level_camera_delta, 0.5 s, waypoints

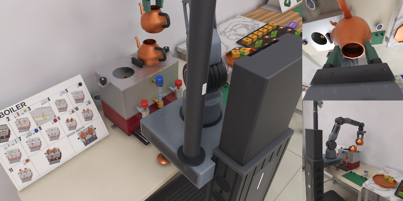R -9 401 1132, 1 100 0, 74 -1 67, 60. Base. Camera 1604, -3 63 77, 100 5 0

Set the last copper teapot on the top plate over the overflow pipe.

R419474391500500500491 B500500499
